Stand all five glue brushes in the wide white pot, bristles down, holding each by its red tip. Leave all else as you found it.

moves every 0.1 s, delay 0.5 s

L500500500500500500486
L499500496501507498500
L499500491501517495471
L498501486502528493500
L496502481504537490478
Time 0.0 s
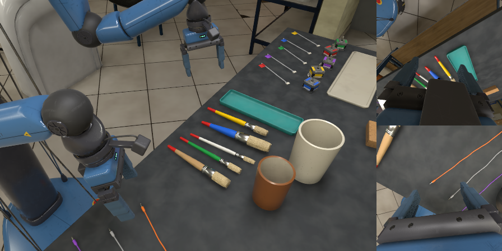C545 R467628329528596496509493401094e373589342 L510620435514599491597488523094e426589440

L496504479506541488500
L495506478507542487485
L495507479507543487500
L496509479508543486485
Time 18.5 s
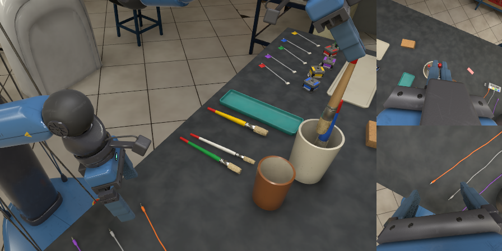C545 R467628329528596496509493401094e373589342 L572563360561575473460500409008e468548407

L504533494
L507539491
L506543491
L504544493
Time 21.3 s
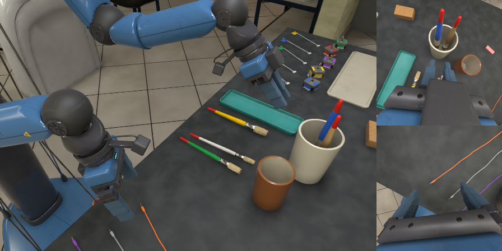C545 R467628329528596496509493401094e373589342 L550602376556578473456500410022e447576420

L470522539504505508500
L471523539504504507500
L472525538503504506500
L474528536503503504500
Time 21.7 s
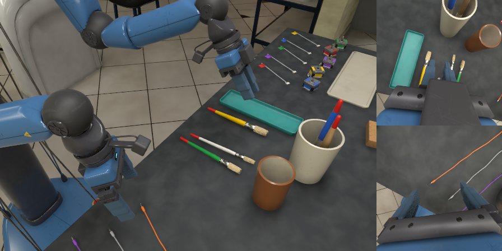C545 R467628329528596496509493401094e373589342 L536611394546585475449501414022e437584428

L477531532502502503500
L483531523501501502500
L492528513
L499519505
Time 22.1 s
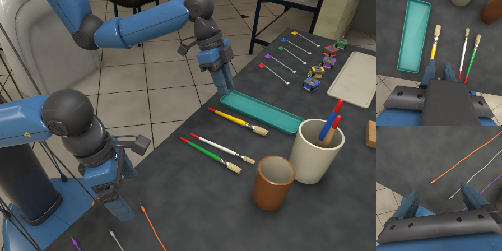C545 R467628329528596496509493401094e373589342 L524619409535591477444500417022e428588435

L500508501
hold
hold
hold
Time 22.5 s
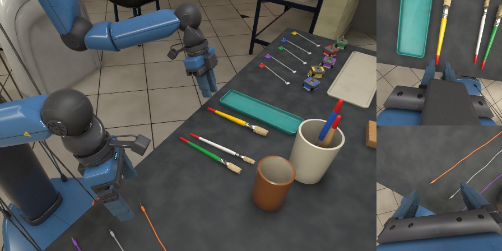C545 R467628329528596496509493401094e373589342 L514634423530593478441500419022e418591439

hold
L504510497
L507520495
L508522495
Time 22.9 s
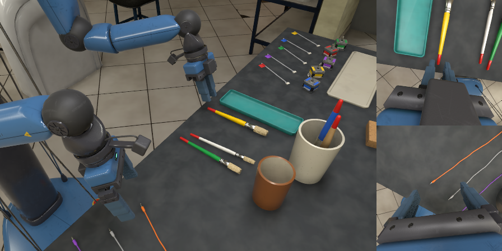C545 R467628329528596496509493401094e373589342 L514637423530593478441500419022e417592440

L507518496
L504512497
L501507498
hold
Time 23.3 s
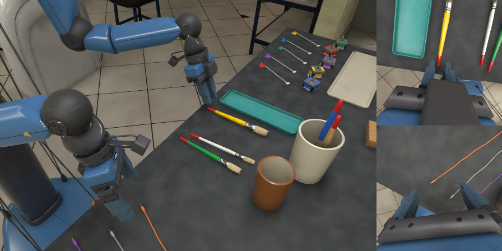C545 R467628329528596496509493401094e373589342 L515640422530593478441500419022e417592439

L500501500
hold
L500501500500500500478
hold
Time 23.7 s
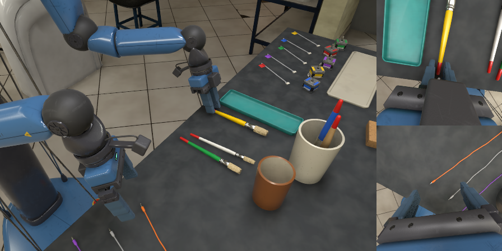C545 R467628329528596496509493401094e373589342 L517648421530593478441500419022e420591439

hold
hold
hold
hold
hold
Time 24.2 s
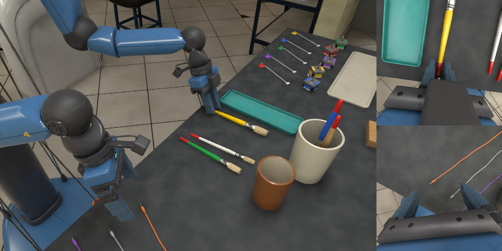C545 R467628329528596496509493401094e373589342 L517648421530593478441500419022e420591439

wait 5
L500496500500500500508
L500489500
L501479499
L503470497
L507461495499500498508
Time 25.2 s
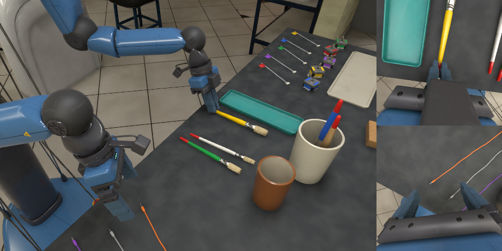C545 R467628329528596496509493401094e373589342 L518648421530593478441500419008e420591439

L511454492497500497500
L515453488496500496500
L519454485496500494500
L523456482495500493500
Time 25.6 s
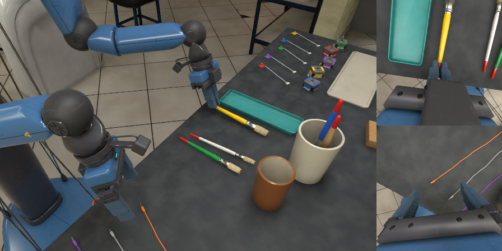C545 R467628329528596496509493401094e373589342 L518641420530593478441500419008e420591439

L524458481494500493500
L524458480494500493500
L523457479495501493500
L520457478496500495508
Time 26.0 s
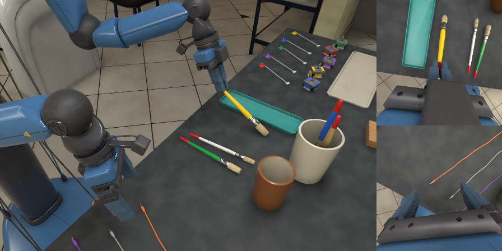C545 R467628329528596496509493401094e373589342 L523621416535590475441500419009e425589438

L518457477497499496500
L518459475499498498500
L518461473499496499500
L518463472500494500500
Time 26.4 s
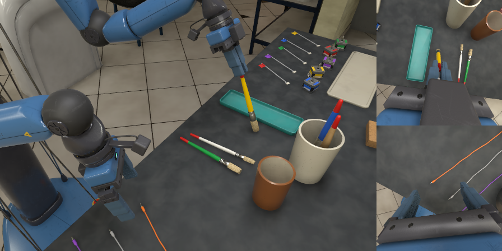C545 R467628329528596496509493401094e373589342 L534603408545583468441500419009e434586436

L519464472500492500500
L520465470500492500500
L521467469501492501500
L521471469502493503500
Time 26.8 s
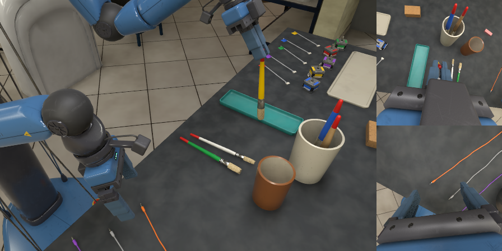C545 R467628329528596496509493401094e373589342 L543584397549580466443500418008e445579431

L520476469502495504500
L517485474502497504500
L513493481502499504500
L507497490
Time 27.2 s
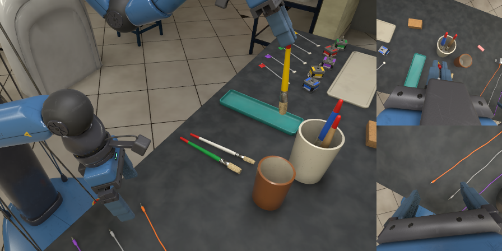C545 R467628329528596496509493401094e373589342 L552569384552581472453500412008e457569422

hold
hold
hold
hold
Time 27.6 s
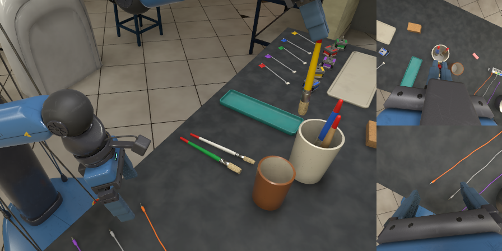C545 R467628328528596496509493401094e373589342 L560560372549585479459500409008e467553412

L506500495501499501492
L512500489501499503500
L517501484501500504500
L518504484501500503500
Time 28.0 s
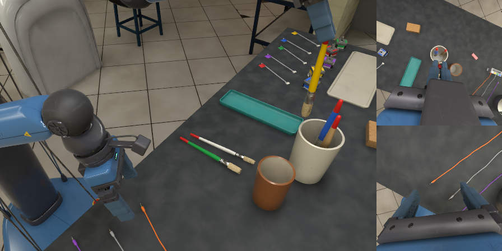C545 R467628329528596496509493401094e373589342 L562560370548585479459500409008e469549410

L513507488501500502500
L506510494
L502506498
hold
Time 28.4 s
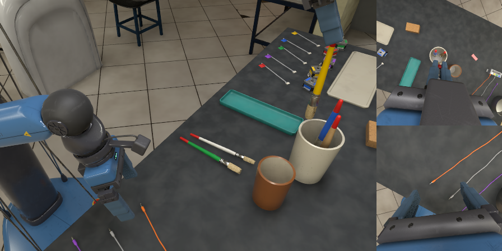C545 R467628329528596496509493401094e373589342 L565560367545587480460500408008e471544408

hold
hold
L500511500500500501500
L500523501
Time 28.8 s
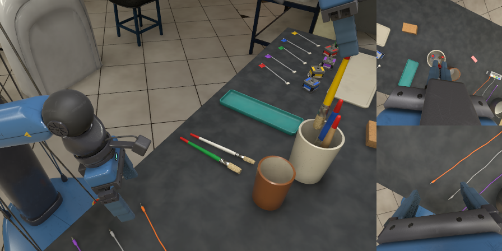C545 R467628329528596496509493401094e373589342 L570564363543589481460500408008e475534405

L502533508
L504539514
L503543513
L502544510
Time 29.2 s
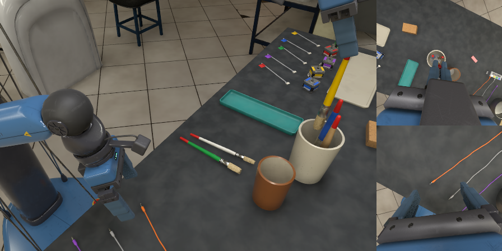C545 R467628329528596496509493401094e373589342 L570564363543588481460500408008e475534405

L501541505
L500535501
L499525500
L499516500
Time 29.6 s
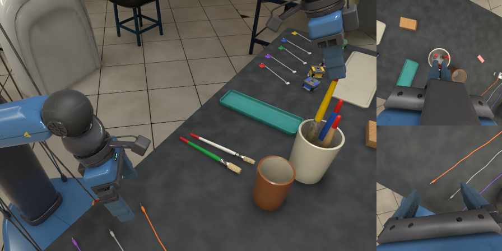C545 R467628329528596496509493401094e373589342 L572580367542589481460500408008e474538408

L499507500
hold
hold
L500501500
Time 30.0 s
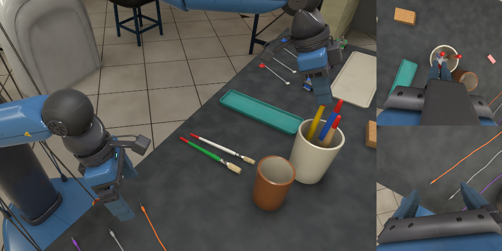C545 R467628329528596496509493401094e373589342 L572596369542589481460500408008e473542410

hold
hold
L500501500501500500510
L500501500501500500508
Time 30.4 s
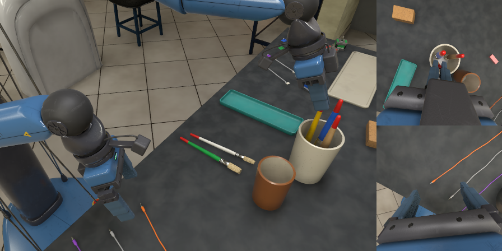C545 R467628329528596496509493401094e373589342 L572600369542589481460500408008e473542410

hold
hold
L498499501
L490497505
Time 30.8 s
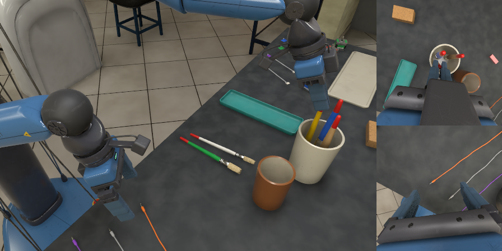C545 R467628329528596496509493401094e373589342 L572600369542589481460500408008e473542410

L482495508
L473496511
L464499514500501501500
L457503516500502501506
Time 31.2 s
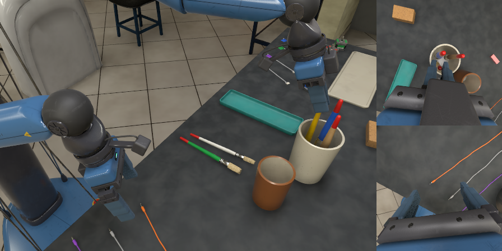C545 R467628329528596496509493401094e373589342 L572600369542589482460500408016e473541409

L452509515500503501500
L450515514500505501500
L450518513501506501500
L451520513501506501500
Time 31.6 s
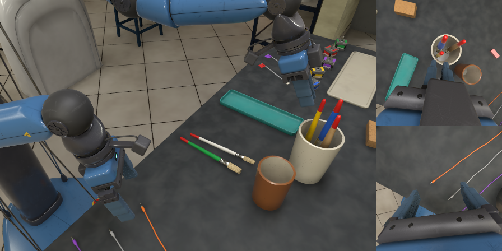C545 R467628329528596496509493401094e373589342 L562599372542589482460500409016e466555412

L451521512501507501500
L451522512501507502500
L452524512501507502500
L452525513501506502500
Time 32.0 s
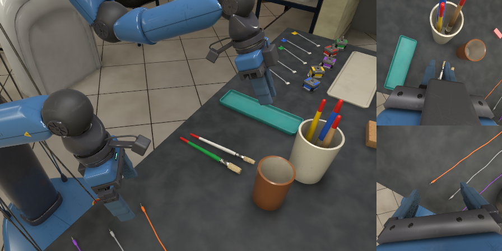C545 R467628329528596496509493401094e373589342 L541603379540589479454500411022e450574419

L454526513500505501500
L456528512500505501500
L461532509500504501500
L468534507
